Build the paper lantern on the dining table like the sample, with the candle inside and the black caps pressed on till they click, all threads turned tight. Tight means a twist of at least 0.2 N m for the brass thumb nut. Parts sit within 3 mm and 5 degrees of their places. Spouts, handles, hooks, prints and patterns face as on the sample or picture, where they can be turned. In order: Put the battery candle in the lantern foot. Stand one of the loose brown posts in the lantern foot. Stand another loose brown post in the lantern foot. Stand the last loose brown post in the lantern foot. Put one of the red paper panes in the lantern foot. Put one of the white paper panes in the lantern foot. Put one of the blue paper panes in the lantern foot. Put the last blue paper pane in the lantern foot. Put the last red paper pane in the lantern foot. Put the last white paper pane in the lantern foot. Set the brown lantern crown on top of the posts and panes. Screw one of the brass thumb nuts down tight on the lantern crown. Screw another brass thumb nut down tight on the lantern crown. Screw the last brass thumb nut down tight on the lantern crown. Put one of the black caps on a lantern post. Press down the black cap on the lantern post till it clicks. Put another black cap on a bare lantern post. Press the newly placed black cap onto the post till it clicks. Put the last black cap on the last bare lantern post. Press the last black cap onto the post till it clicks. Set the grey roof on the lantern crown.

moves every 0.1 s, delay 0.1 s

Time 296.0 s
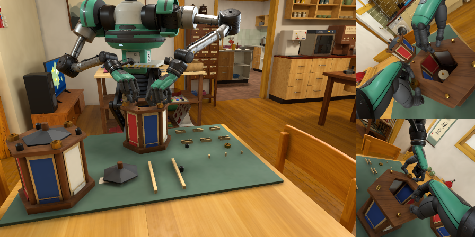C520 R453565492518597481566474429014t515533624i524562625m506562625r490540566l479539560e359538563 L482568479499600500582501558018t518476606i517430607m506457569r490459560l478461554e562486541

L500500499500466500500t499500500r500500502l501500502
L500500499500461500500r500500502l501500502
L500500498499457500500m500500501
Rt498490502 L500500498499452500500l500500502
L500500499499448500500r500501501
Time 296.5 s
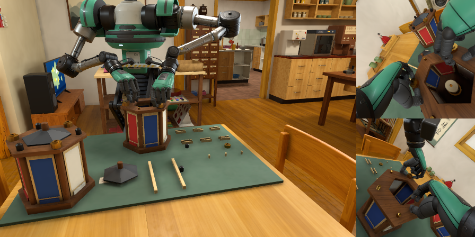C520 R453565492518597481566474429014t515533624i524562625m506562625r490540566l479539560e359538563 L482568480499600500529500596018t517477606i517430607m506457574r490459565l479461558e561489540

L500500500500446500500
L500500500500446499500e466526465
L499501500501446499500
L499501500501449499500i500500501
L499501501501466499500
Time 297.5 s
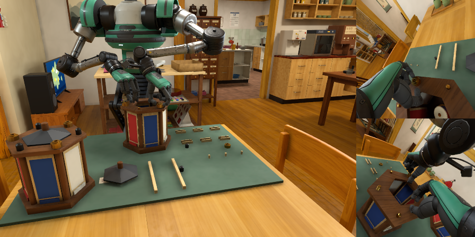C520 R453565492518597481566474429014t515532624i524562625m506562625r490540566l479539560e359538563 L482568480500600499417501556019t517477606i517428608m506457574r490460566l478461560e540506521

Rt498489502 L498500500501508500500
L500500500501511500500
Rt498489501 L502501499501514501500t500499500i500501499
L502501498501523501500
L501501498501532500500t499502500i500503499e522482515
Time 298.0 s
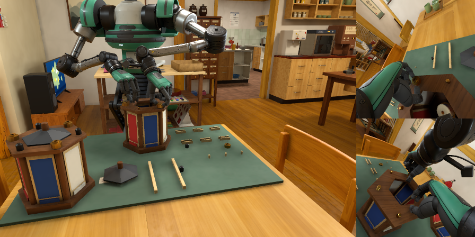C520 R453565492518597481566474429015t515532624i524562625m506562625r490540566l479539560e359538563 L482568480500600501427499568015t518472606i516427608m506457574r490460566l478461560e544505523

L501500498500537500500t500495498i502510497m500500498r500500498l501499498
L500499498500539500500t501486493i503518492m500500497r500500497
Rt498490502 L500500499500539500500t503479490i505522488m500500497l501500497
L499500500500539500500m500500497r500500497l501500497
L498500500500539501500t503480490i504522488m500500497r500500497
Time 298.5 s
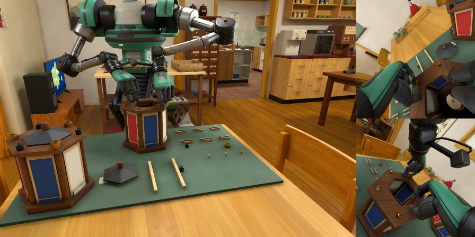C520 R453565492518597481566474429016t514531624i524562625m506562625r490540566l479539560e359538563 L483568479501600501483499599009t517469605i518432607m506457572r490460563l479461557e555495533

Rt499491502 L497501500500539501500i502523488m500500497l501500498
L497501500500539501500t504480489i502523487m500500497r500499497l500500498
Rt500492503 L497501500501539500500m500500497l500500498
L497502501501537500500
L497502501501535501500m500500497r500499497l500499498
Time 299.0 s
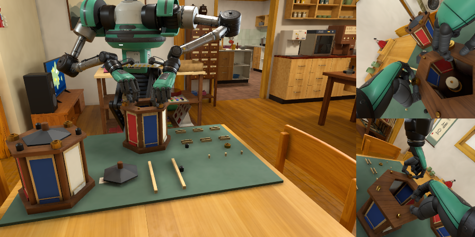C520 R453565492517597481566474429016t514531624i524562625m506562625r490540566l479539560e359538563 L483568479501600500551499586008t516468606i518432608m506457567r490459559l479460554e562487542

L497502501501534501500
Rt500492501 L496502501500533501500
L496502501500533500500t506480488m500499498r500499499l500499499
L496502501501536500500
Rt500493501 L496502502502538501500e489505480
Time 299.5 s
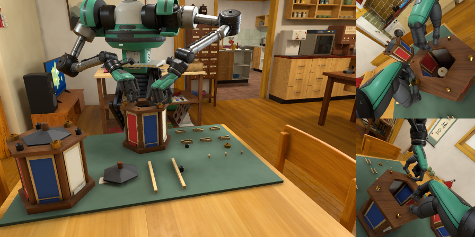C520 R453565492517597481566475429016t515531625i524562625m506562625r490540566l479539560e359538563 L483568478501600499591500541009t515468606i518433608m506456564r490458557l478459552e561487540

L495502503502539501500e487508479
L495501503501540500500e484510477
L496501503501540500500e481511475
L496501503502539501500e480510476
L496501504502539500500e478510476
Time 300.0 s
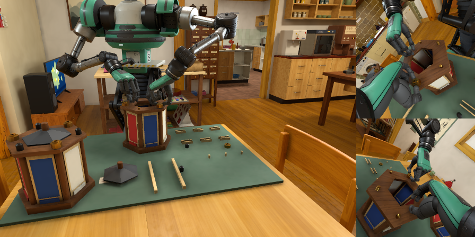C520 R453565492517597481566475429016t515531624i524562625m506562625r490540566l479539560e359538563 L483568478500600498596499473010t517470605i518434608m506456563r490458556l478459551e554491529

L496501504502540500500e476508476
L496501504502540500500t505476488i504519488m500499500r500499499e474507476
Rt499494501 L496501504502539500500e474506478
L496502504502539500500e475504480
L497502504502540500500
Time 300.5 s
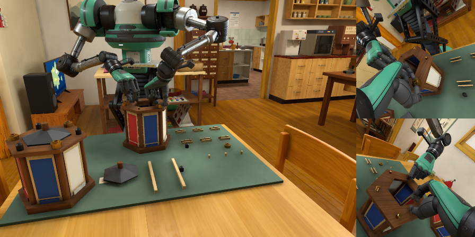C520 R453565492517597481566475429016t515531624i524562625m506562625r490540566l479539560e359538563 L482568478499600498556499417011t518471606i517435608m506455562r490457556l478459551e542494517

L497502504501540499500
Rt499494502 L497502503501539499500
Rt498495502 L498502503502539499500
L498502503502539499500e482497489
L498502503501539499500
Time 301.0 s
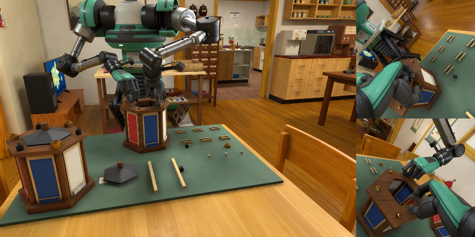C520 R453565492517597481566475429015t515531624i524562625m506562625r490540566l479539560e359538563 L482568479498600499488499401011t518471606i517435607m506455562r490457556l478459551e531495510

L498502503501539499500
L498502502501539499500e489492493
Rt499493501 L499502502501534499500e491487493
L499502501501520499500
L499502501501507499500
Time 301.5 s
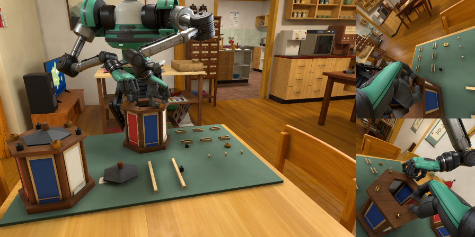C520 R453565492517597481566475429014t515533624i524562625m506562625r490540566l479539560e359538563 L482568479498600500428499431010t519470606i517434608m506455562r490457556l478459551e526491506

Rt499492501
hold
hold
Rt499492502
hold
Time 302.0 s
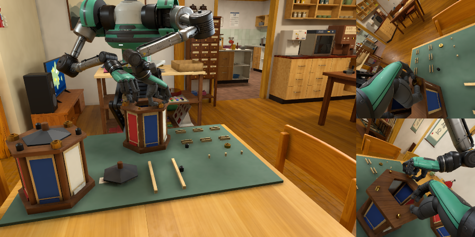C520 R453565492517597481566474429014t515532624i524562625m506562625r490540566l479539560e359538563 L482568479498600501423499436010t519470606i517434608m506455562r490457556l478459551e526490506

hold
L498501502501498499500t502483492i503515492
L498500502501496498500t501495498i501505498
L498500502501491498500t500501500i500499500
L499501502500484498500t499502500
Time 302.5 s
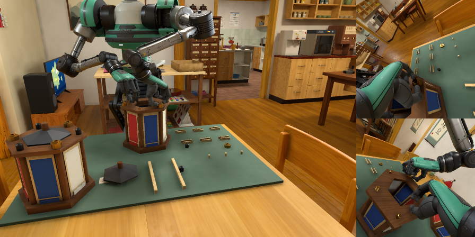C520 R453565492517597481566474429015t515532624i524562625m506562625r490540566l479539560e359538563 L482568480499600501425500434010t519470606i518434608m506455562r490457556l478459551e526490506

L499501501500470499500t499503500i499497500
Rt499492502 L500501499500457500500t499503501i499497500
L501501497500450500500t499504501i499496500e514504508
Rt499491502 L501501497500449500500t500503500
L501500497500449501500i500499500
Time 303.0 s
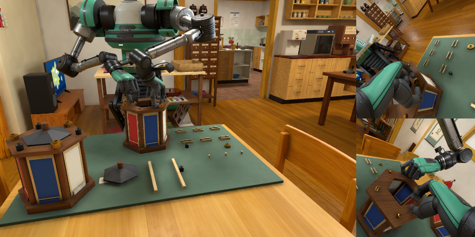C520 R453565492518597481566474429014t515533624i524562625m506562625r490540566l479539560e359538563 L482568480500600501475501403016t518474606i517431608m506455562r490457556l478459551e529493508

L501500498500453501500e526500517
Rt499491502 L501499499501470501500
L501499499501488500500m500501502r500501501l500501501
Rt499491502
Lt499500500
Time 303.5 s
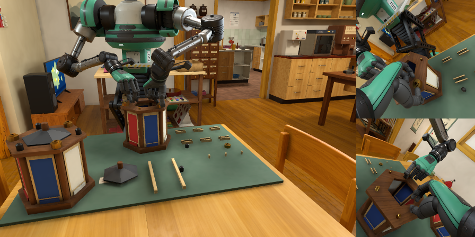C520 R453565492517597481566474429014t515532624i524562625m506562625r490540566l479539560e359538563 L482568480500600501538501408019t518476606i517429608m506455563r490457556l478459551e538493513

Rt499490502 L500501500i500503500m500501510r500502510l501502508
L499500501500503501500i501505500m500501510
R499510499 L498500502499505501500
R499511499 L498500501499504500500i500505500
Rt499490502 L499500500500503500500i500505500
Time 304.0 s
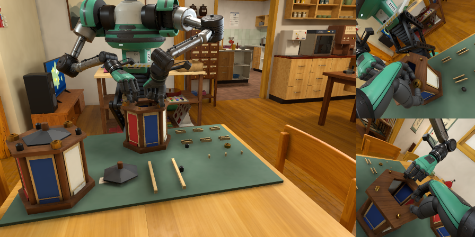C520 R453565492518597481566474429015t515532624i524562625m506562625r490540566l479539560e359538563 L481568480499600501535501406017t518477606i518434608m506457574r490460566l479462559e538493513

L500501499500503500500t499493498i500505498m500500499r500500499l500499499
L500501499500503500500t500485495i502511494m500500497r500500497l501499498
L500501499500507500500t502477490i504517489m500500497l501500497
L500501500500512500500t502475488i504518488m500500497r500500497l501500497
L500501500500518500500t502473487i505521487m500500497r500500497
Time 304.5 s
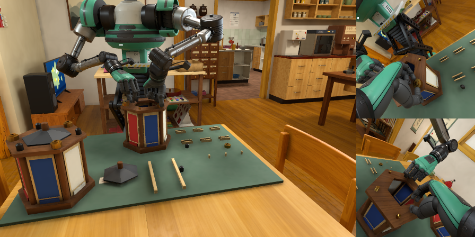C520 R453565492518597481566474429014t515532624i524562625m506562625r490540566l479539560e359538563 L482568480499600500528500404012t519474607i518438607m506457572r490460564l479461558e537494513

Rt499489502 L500502500500522500500i505522486m500500497r500500497l500500498
L500502500500524500500t500475486m500500497r500500497l500500498e487497491
L500502500501525499500t499476487i505521487m500500497r500500497l500500498
L500502500501525499500t498478488i504520488m500500497l500499498
L500503500500524500500t498479489i504519489m500500497r499499498l500499498
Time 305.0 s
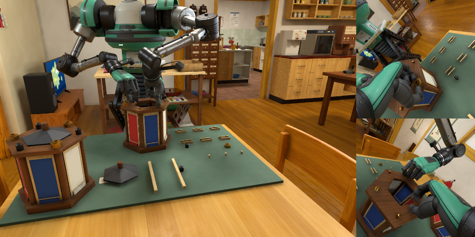C520 R453565492518597481566474429014t515533624i524562625m506562625r490540566l479539560e359538563 L482568480499600500490500400010t521473608i518438608m506457567r491460560l479461554e531493509

L500503500500524500500t497481489i504518489
L500503499500525500500t497482490i503517490m500499498r500499498l500499498
Rt499488502 L499503499500525500500t497483491r500499499
L500503499500525500500i502516491m500499499r500499499l500499499
L500503499500525499500i497517490m500499499r500498499e496495497
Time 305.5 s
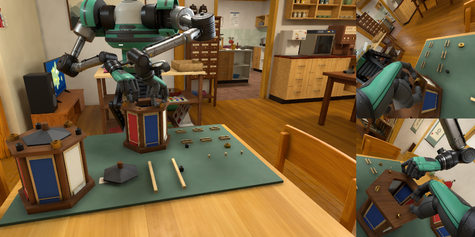C520 R453565492518597481566474429014t515533624i524562625m506562625r490540566l479539560e359538563 L482568481499600500449500414011t519472608i524436608m506456563r490459557l478459551e528492507

L499503499501523500500t501482490i497518489
L498503500501515500500t501482490i503519489
hold
Lt502480489i499522487
hold
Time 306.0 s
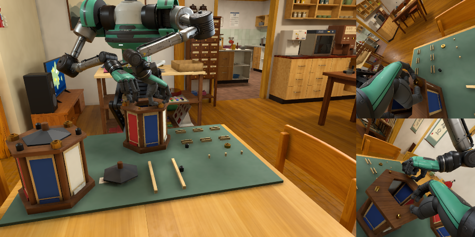C520 R453565492518597481566474429015t515532624i524562625m506562625r490540566l479539560e359538563 L483568480500600501425500434011t519472607i517436608m506455562r490457556l478459551e526491506

Lt500484493i503516492
L498501500500499500500t499494498i501506498
L498501500500497500500t499500500i500499500
Rt500489503 L498501499500492500500t500502500
L499502498500484500500t499503500i499498500
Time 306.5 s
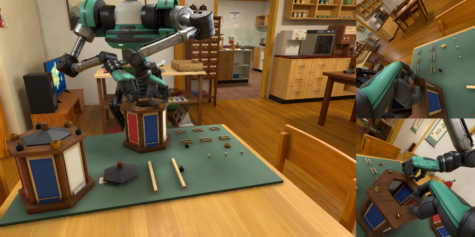C520 R453565492518597481566474429015t515532624i524562625m506562625r490540566l479539560e359538563 L482568481500600501427500432011t519472607i518436608m506455562r490457556l478459551e526491506

L500502498500470500500t499503500i499497500
L501502497500457501500t499504500i499494500m500501502r500501501l500501501e509504505
Rt499487502 L501501497500451501500m500501506r500503503l501502503
L501501497500450501500t499502499r500502506l501502505
L501501498500450500500m500500506r500501504e523500514
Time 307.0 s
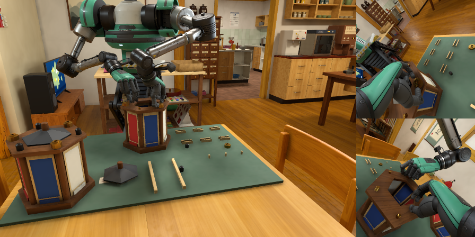C520 R453565492518597481566474429014t515533625i524562625m506562625r490540566l479539560e359538563 L482568480500600500477500403019t518477607i517430608m506456565r490459557l478460552e530493508

L501500498500453500500m500500506r500500503
Rt499487501 L501499498500470501500r500500502l500500502
L501500498500488501500m500500503
Lr500500502l500500502
Lm500500501r500500502l500500502
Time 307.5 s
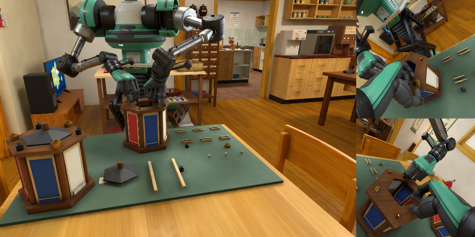C520 R453565492517597481566474429015t515532624i524562625m506562625r490540566l479539560e359538563 L482568480500600500540500408020t517477606i517429608m506456573r491460563l479461557e539493514

hold
Lr499500502
Ll500500501
Lr500500501
R499511500 L500501499
Rt499487503
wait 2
L499500501t500495500i501505500
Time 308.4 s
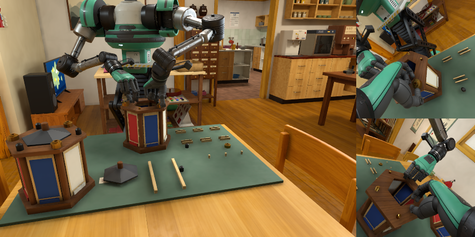C520 R453565492518597481566474429014t515532624i524562625m506562625r490540566l479539560e359538563 L482568480500600500540500408020t517477606i517429608m506456574r490460566l478461560e539493514

L498500502501501500500t500490500
Rt500487502 Lt500497500i501505500
L499501500501502500500t499501499i500505500
Rt500487502 L500502500500502500500t500500499i500501500
L501501499500503500500t500493498i501505498m500500499r500500499l501500499
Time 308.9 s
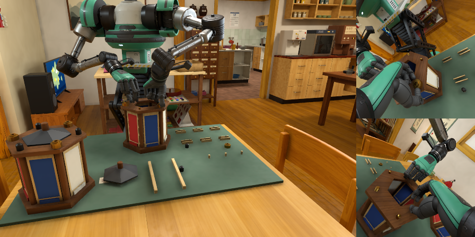C520 R453565492518597481566474429015t515532624i524562625m506562625r490540566l479539560e359538563 L482568480500600501538501408016t517477606i518436608m506456574r490460566l478461560e539493514

L501501498500507500500t501484495i502512493m500500497r500500497l501500497
L500501498500512500500t502476490i504519488
L499501500500518500500t502476489i504518488m500500497r500500497l501500497
L499501500501522500500t503474487i504521487m500500497r500500497l501500498
L499501500501524500500m500500497l500500498
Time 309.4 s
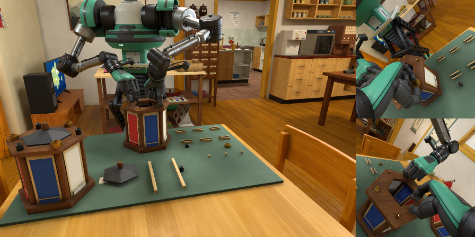C520 R453565492518597481566474429015t515532624i524562625m506562625r490540566l479539560e359538563 L482568480499600500518500402011t516473607i518438607m506456570r490460562l479461556e536494512

L499502500501525499500i505522486m500500497r500500497l500500498
L499502501500525499500m500500497l500500498e488496492
L499502501500525500500t504477487i504521486m500500497r500499497l500499498
L498502501501525500500t504478487i505520487m500500497l500499498
L498502500501524500500t503479488i504520488m500500497
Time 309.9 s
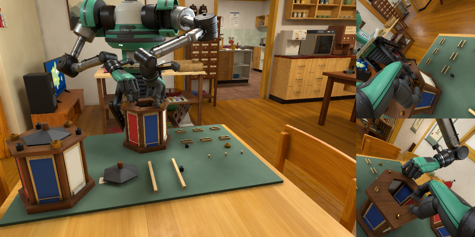C520 R453565492518597481566474429015t515532624i524562625m506562625r490540566l479539560e359538563 L483568480499600500474500403011t517472607i518437608m506456566r491459558l479460553e530493508

L498502501501524500500t503480489i504519489m500499498r499499498l500499499
L499502501500525500500i504519489l500499499
L499503500500525499500t502481489m500499499r499499499
L499503500501523499500t502482490i504518490r500498499l500499499
L498502500501515500500
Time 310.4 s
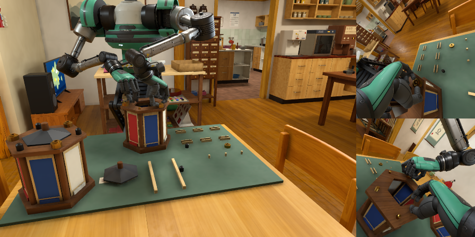C520 R453565492517597481566474429015t515532624i524562625m506562625r490540566l479539560e359538563 L483568480500600500436500423011t518472607i518437608m506455563r490458556l478459551e527492507

hold
hold
L498502501500495500500t500486494i503514493
L498501501500489500500t500495498i501505498e500499500
Rt501488502 L498502501500485500500t500501500i500499500
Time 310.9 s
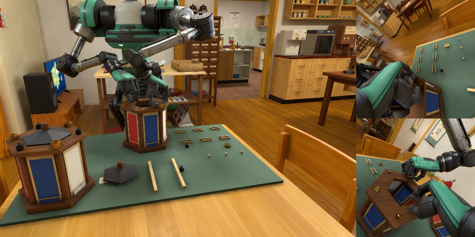C520 R453565492517597481566474429015t515531624i524562625m506562625r490540566l479539560e359538563 L483568480500600500433500426011t518472608i518437608m506455562r490457556l478458551e527492506

L499502500500481500500t500502500
L499502499500469500500t500503500i499497500
Rt500488502 L500502498500457500500t499503500i499497500
L501502497500451501500t499506501i499493500m500501502r500501501l500501501e518502510
L502501497500450501500t499504500i499495500m500501505r500501502
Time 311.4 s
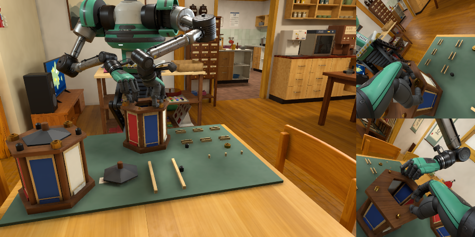C520 R453565492518597481566474429015t516532624i524562625m506562625r490540566l479539560e359538563 L482569480500600500482500402016t518476607i517434608m506455562r490457556l478458551e529494508

L502500497500449500500t499502499m500501506r500502506l501502505
L501499498500452500500t500498499m500500506r500501504l501501504
L501499498500470501500t500498499m500500506r500503504l501501506
L501500498500489501500m500500505r500501505
Rt500488503 Ll500501504
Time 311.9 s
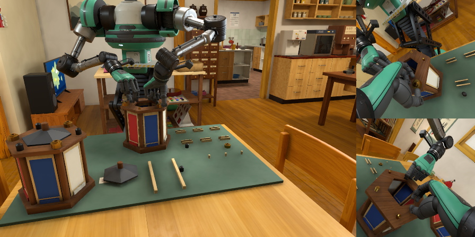C520 R453565492517597481566474429015t515532624i524562625m506562625r490540566l479539560e359538563 L482568480500600500552500414020t517477607i517429608m506456572r490460562l479460557e541494516

Lr500499503l500500502
Lt500498500i500503500m500500501l500500501
Rt499488502 L499500501500503500500t500495500i500505500r500500501
L499500502500505500500t500498500i501505500
L499500501500505500500t500500499i501505500
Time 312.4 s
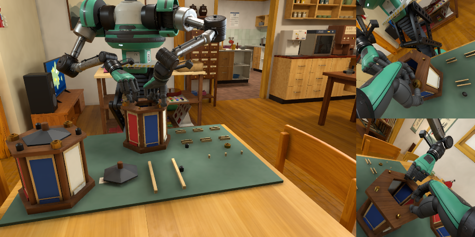C520 R453565492518597481566474429015t515532625i524562625m506562625r490540566l479539560e359538563 L482568480500600500550500413017t517477607i517433608m506456574r490460566l478461560e541494516

L499501500t500500499
L499501498500502500500t500493498i500505498m500500499r500500499l500500499e497497497
L500501498500503500500t501484494i502511493m500500497r500500497l500500497
Rt499488502 L500501498500508501500t502476490i504518488l501500497
L500501499501512500500t502475488i504518488m500500497r500500497
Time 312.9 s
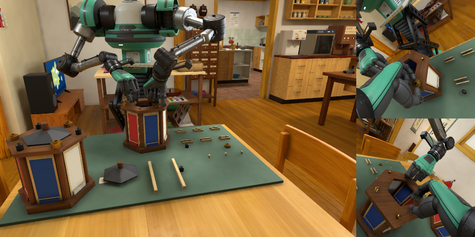C520 R453565492518597481566474429015t515532625i524562625m506562625r490540566l479539560e359538563 L482568480500600500544500410013t518475606i518438606m506456572r490460564l478461558e540493515

L500501499501517500500t502474487i505521487m500500497r500500497l501499498
L500502500500522500500m500500497r500500497l501499498
L500502500500524500500i505522486m500500497r500500497l500500498
Rt499487501 L500502500500524499500t499476487m500500497r500500497l500500498
L500502500500524499500t498478487i504521487m500500497l500500498
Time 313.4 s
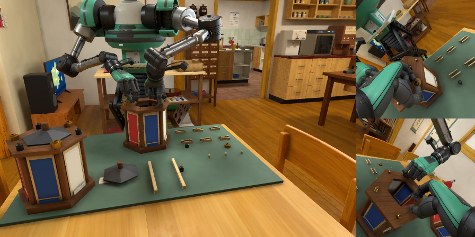C520 R453565492518597481566474429015t515532624i524562625m506562625r490540566l479539560e359538563 L482568480499600500510500401011t521472607i518437607m506456568r491460560l479460554e535494511

L500502500500524500500t498479488i504520488m500500497r500499498l500499498e489497492
L500503500501524500500t498480489i504519489m500500497l500499498
L500503500501524500500t497482490i503518490m500499498r499499498
L500503499500524500500i503517490r499499499l500499499
Rt500488503 L500503499500524500500t497483491m500499499l500499499
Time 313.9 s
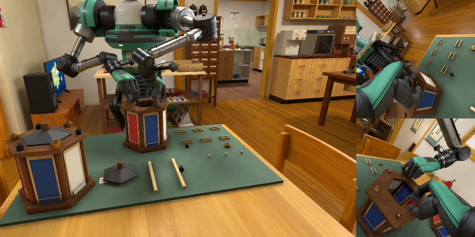C520 R453565492518597481566474429015t515532623i524562625m506562625r490540566l479539560e359538563 L482568480499600501468500405011t521472607i518437608m506455563r490459557l478459552e530493508

L500503499500524499500t497484491i503516491r500498499
L500503499500524499500
L500503499500524500500i498517490e495495497
L500503498500523500500t501483490i495518489
L500503498500515500500t503482490i495520488
